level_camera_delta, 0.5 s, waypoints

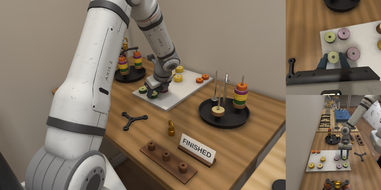R -9 501 823, -30 87 40, 80 0 60, 37. Base. Camera 1393, -6 52 85, 99 11 0

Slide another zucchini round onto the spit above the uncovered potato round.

R524448479500505500497 B500500500
